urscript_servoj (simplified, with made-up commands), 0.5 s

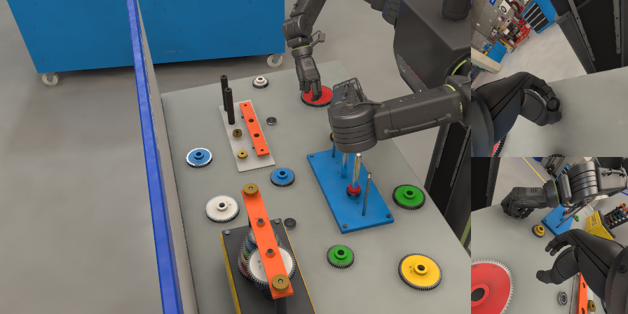R joints 100 80 -114 131 112 -52 -56, 334 -210 89, 0 1 -100, -5 100 1, 39, tips 13 14 104, 20 65 105, 5 66 105, -8 34 56, -18 33 51. L joints 86 3 -115 116 101 -40 -44, 196 -100 12, 0 1 -100, 82 57 1, 27, tips 13 -17 105, 20 -56 105, 5 -56 105, -8 -34 54, -18 -33 49. Torso joints 712. Base. Camera 756 980 1047, -10 -71 -70, -97 21 -8
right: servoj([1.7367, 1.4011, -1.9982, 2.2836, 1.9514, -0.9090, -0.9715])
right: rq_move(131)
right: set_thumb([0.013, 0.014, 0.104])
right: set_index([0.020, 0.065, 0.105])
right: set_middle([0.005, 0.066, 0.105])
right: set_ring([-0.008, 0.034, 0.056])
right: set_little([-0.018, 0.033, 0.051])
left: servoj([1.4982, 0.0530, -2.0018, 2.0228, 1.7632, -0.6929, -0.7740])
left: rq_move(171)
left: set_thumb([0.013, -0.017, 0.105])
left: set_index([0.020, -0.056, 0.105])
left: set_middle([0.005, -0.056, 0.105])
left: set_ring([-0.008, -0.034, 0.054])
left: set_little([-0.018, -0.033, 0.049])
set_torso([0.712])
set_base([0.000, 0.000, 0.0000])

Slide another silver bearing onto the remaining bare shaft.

right: servoj([1.6400, 1.5886, -2.0178, 2.1952, 2.0214, -1.1457, -1.5089])
right: rq_move(130)
right: set_thumb([0.013, 0.013, 0.104])
right: set_middle([0.006, 0.066, 0.105])
right: set_ring([-0.008, 0.033, 0.056])
left: servoj([1.5982, 0.2569, -1.9189, 2.1594, 1.8528, -0.7460, -0.7630])
left: rq_move(221)
left: set_thumb([0.014, -0.033, 0.101])
left: set_index([0.019, -0.047, 0.103])
left: set_middle([0.005, -0.049, 0.103])
left: set_ring([-0.008, -0.034, 0.050])
left: set_little([-0.018, -0.033, 0.045])
